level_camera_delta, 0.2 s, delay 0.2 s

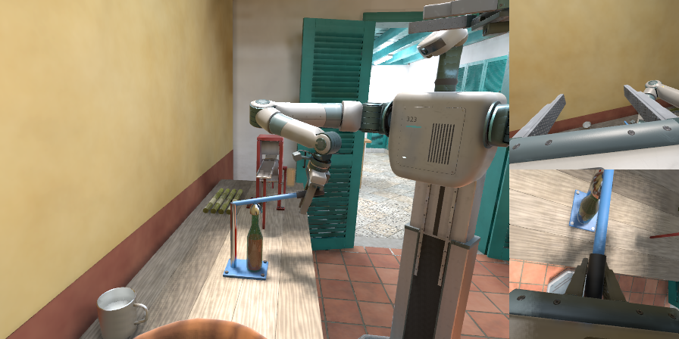R 180 379 1025, -22 95 24, 7 -23 97, 27. L 360 -172 712, -96 8 26, 26 -1 96, 128. Camera 640, 0 23 97, 100 -2 0

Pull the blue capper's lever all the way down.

R498503492502502498497 L499501498500500500500
